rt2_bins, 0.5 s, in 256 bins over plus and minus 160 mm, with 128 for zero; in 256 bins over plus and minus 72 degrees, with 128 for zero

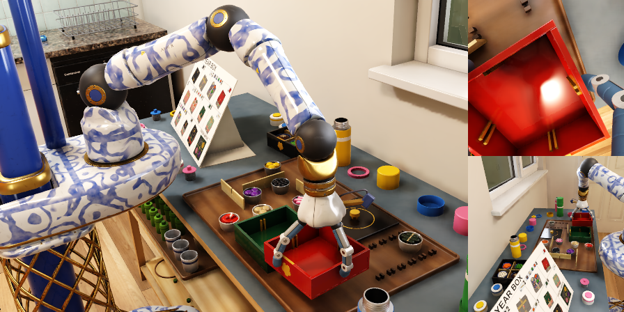R 318 -508 90, 1 -9 -100, -83 -56 5, 142, tips 0 -92 139, 45 26 147, -82 49 136. Base. Camera -184 -1175 725, 39 81 -43, 88 -47 -8

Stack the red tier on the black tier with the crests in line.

0 167 200 155 128 128 128 24 128 128 128 129 128 128 128 128 128 128 128 128
